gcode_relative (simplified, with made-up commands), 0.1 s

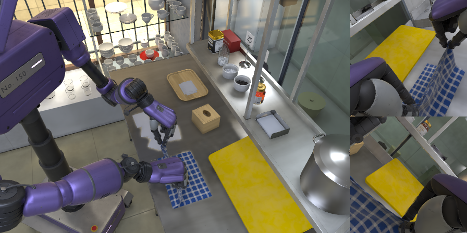R 868 42 205, 32 12 -94, 62 72 30, 0, tips 26 68 219, 29 93 221, 11 79 109, -17 75 98, -39 73 89. L 676 241 207, 2 -15 -99, -98 -19 1, 0, tips 26 -67 219, 29 -93 221, 11 -79 109, -18 -76 98, -39 -73 89. Camera 1171 -641 1476, -29 62 -73, 91 42 -1

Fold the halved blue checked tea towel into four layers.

T1 G91 G1 X-4.9 Y-5.2 Z0.6
T2 G91 G1 X-6.3 Y-5.3 Z0.4
